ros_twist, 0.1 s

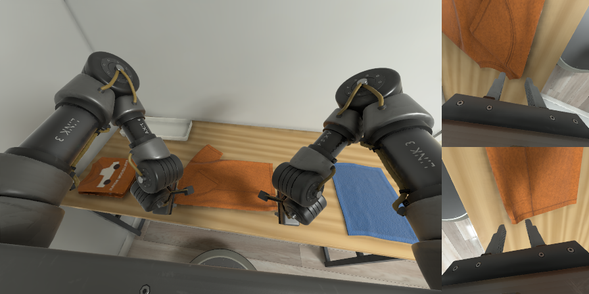R 350 -185 69, 31 0 -95, 95 0 31, 42. L 349 203 68, 31 0 -95, -95 0 -31, 42. Base. Head 5 50. Camera 127 7 656, 64 5 -77, 9 -100 0

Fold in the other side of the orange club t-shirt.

right_twist: {linear: {x: 0.000, y: 0.000, z: 0.000}, angular: {x: 0.00, y: 0.00, z: 0.00}}
right_gripper: {position: 0.042}
left_twist: {linear: {x: 0.000, y: 0.000, z: 0.000}, angular: {x: 0.00, y: 0.00, z: 0.00}}
left_gripper: {position: 0.042}
cmd_vel: {linear: {x: 0.000, y: 0.000}, angular: {z: 0.00}}
head: {pan: 0.00, tilt: 0.00}
